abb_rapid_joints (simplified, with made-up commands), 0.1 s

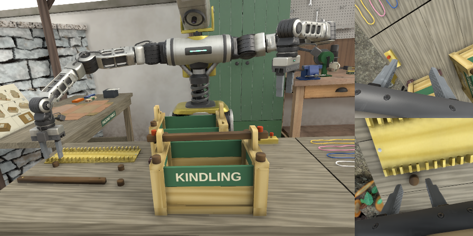R joints 86 74 -119 60 -73 61 -21, 387 -597 49, 0 0 -100, -5 100 0, 47. L joints 115 75 -106 125 -80 93 -83, 340 300 257, 0 0 -100, 74 -67 0, 67. Torso joints 457. Base. Camera 1173 2 433, -95 -10 -30, -9 99 -7
T_ROB_R: MoveAbsJ [85.6,73.5,-119.2,60.2,-72.9,60.7,-20.7], v10, fine, tool0;
T_ROB_R: g_MoveTo 47.2;
T_ROB_L: MoveAbsJ [115.0,75.3,-105.9,125.2,-80.0,93.1,-82.6], v10, fine, tool0;
T_ROB_L: g_MoveTo 66.5;
Set_torso [457.4];
Set_base [0.0,0.0,0.0];

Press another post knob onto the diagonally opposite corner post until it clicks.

T_ROB_R: MoveAbsJ [81.9,71.5,-119.0,57.6,-70.6,58.1,-21.9], v150, fine, tool0;
Set_base [-0.2,0.0,0.0];
